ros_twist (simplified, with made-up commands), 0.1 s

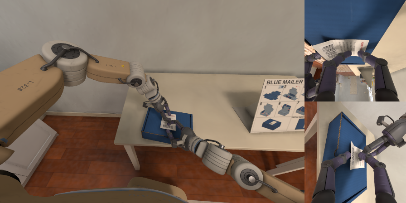R 385 0 890, 59 65 -48, 63 1 78, 18, tips 0 -19 146, 0 15 146. L 462 8 876, 5 -51 -86, 99 10 0, 14, tips 0 14 146, 0 -17 147. Base. Camera 98 17 1378, 66 15 -74, 22 -98 0

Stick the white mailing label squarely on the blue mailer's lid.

right_twist: {linear: {x: -0.036, y: -0.005, z: 0.008}, angular: {x: 0.00, y: 0.00, z: 0.00}}
right_gripper: {position: 0.015}
right_thumb: {thumb_x: 0.000, thumb_y: 0.000, thumb_z: 0.000}
right_index: {index_x: 0.000, index_y: 0.000, index_z: 0.000}
left_twist: {linear: {x: 0.000, y: 0.000, z: 0.000}, angular: {x: 0.00, y: 0.00, z: 0.00}}
left_gripper: {position: 0.021}
left_thumb: {thumb_x: 0.000, thumb_y: 0.014, thumb_z: -0.001}
left_index: {index_x: 0.000, index_y: 0.000, index_z: 0.000}
cmd_vel: {linear: {x: 0.000, y: 0.000}, angular: {z: 0.00}}
